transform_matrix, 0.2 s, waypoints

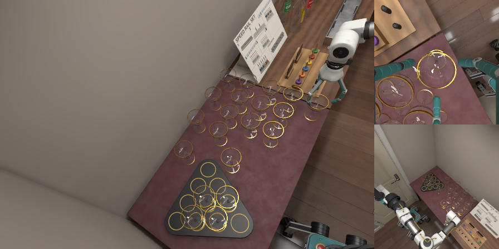R 292 -589 146, 0 0 -100, -34 94 0, 94, tips 0 -53 200, 46 27 199, -46 27 200. Base. Camera 412 174 1069, 37 -41 -83, -90 -40 -20
matrix: -0.939 -0.343 -0.001 0.292 -0.343 0.939 0.001 -0.589 0.000 0.001 -1.000 0.146; gripper: 0.094; thumb: 0.000 -0.053 0.200; index: 0.046 0.027 0.199; middle: -0.046 0.027 0.200
base: 0.000 0.000 0.000

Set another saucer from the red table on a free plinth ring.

matrix: -0.940 -0.341 -0.002 0.292 -0.341 0.940 0.004 -0.589 0.000 0.005 -1.000 0.140; gripper: 0.097; thumb: 0.000 -0.056 0.200; index: 0.048 0.028 0.199; middle: -0.048 0.028 0.200
